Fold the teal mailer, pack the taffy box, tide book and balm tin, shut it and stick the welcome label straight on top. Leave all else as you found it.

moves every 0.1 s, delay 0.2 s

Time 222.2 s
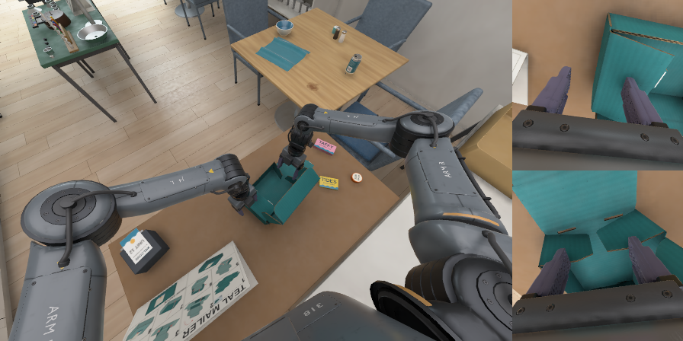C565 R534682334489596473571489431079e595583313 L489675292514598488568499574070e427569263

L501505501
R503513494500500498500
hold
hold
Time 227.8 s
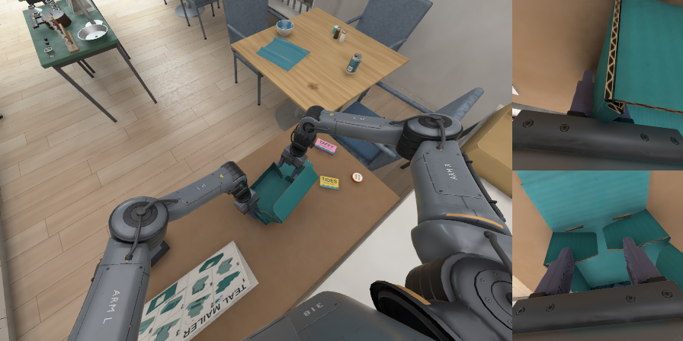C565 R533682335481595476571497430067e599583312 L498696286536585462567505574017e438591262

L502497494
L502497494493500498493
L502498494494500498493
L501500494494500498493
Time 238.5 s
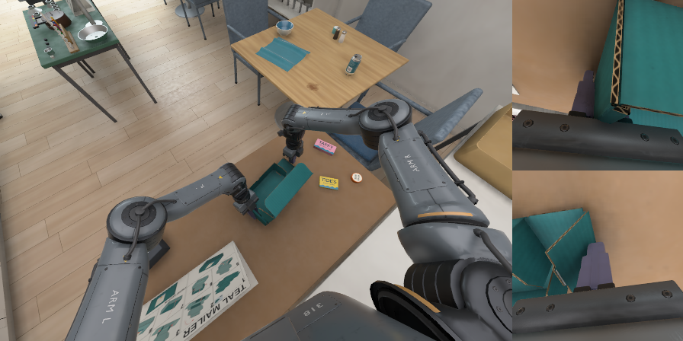C565 R544691354514598488567500574000e575579319 L497696286537585462567504574015e437590262

R496482493499500500536
R495485492
R494487490499500501525
R491485487
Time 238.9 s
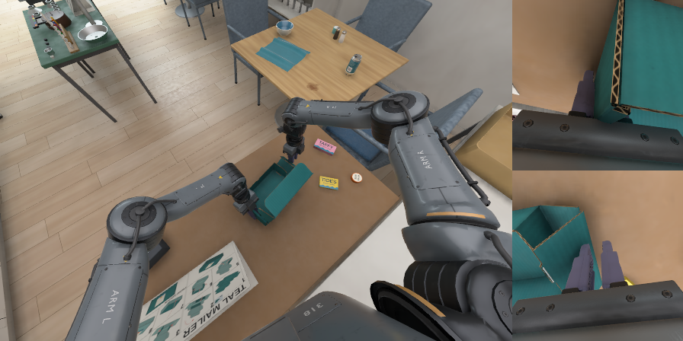C565 R543683352514598488567500574023e578574319 L497696286537585462567504574015e437590262

R488483484500500500513
R487485484
R486490483499499500511e497492501
R486498483
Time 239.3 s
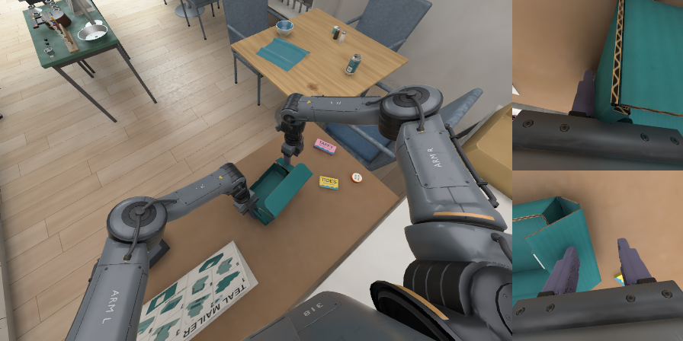C565 R539676348514598488567500574059e581570319 L497696286537585462567504574015e437590262

R486506482
R486513482
R487516483
R492512488
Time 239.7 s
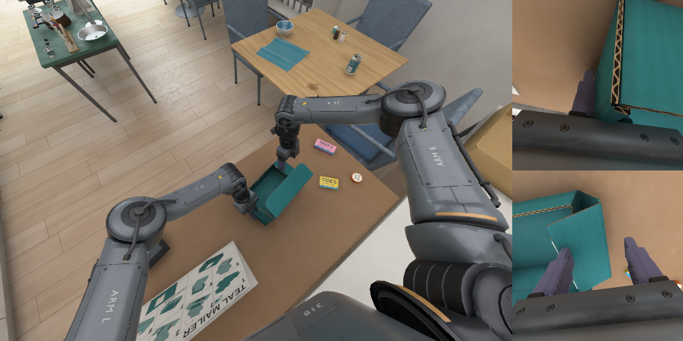C565 R534674342514598488567500575070e579568319 L497696286537585462567504574015e437590262

R498505495
hold
hold
hold
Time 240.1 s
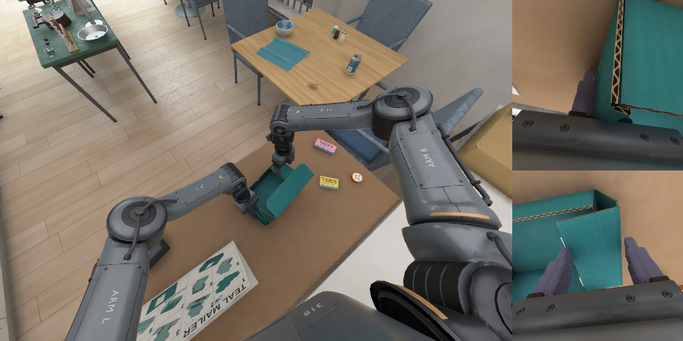C565 R530678337514598487567500575070e577571320 L497696286537585462567504574015e437590262

hold
hold
R501500499
hold
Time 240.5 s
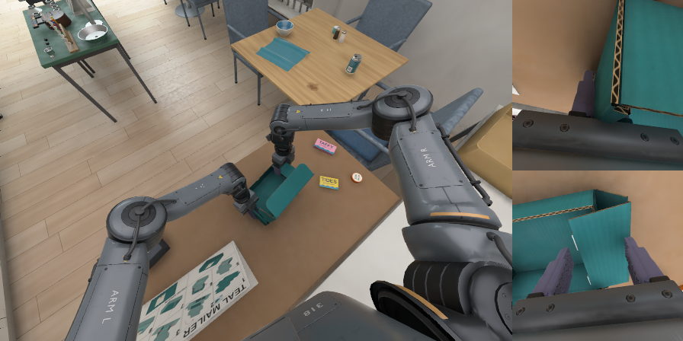C565 R530678337514598487567500575070e577571320 L497696286537585462567504574015e437590262

hold
hold
R501493499500501500460
R502484500500501500460
